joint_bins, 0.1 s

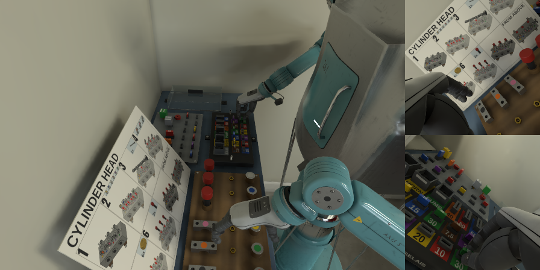R joints -34 48 -16 125 -15 -45 65, 276 -311 32, 11 0 -99, 99 -10 11, 0, tips 14 42 123, 16 54 125, 7 45 63. L joints -20 28 1 144 15 -82 22, 305 275 147, -3 0 -100, -100 0 3, 96, tips 15 12 123, 21 -106 124, 4 -106 125. Torso joints 417. Base. Camera 374 547 647, 6 -76 -64, -100 -8 0

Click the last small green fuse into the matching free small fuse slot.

128 129 128 130 129 126 127 0 127 120 131 126 137 132 128 128 128 127 128 129 128 128 128 128 255 128 128 128 128 128 128 128 128 128 128 128 128 128
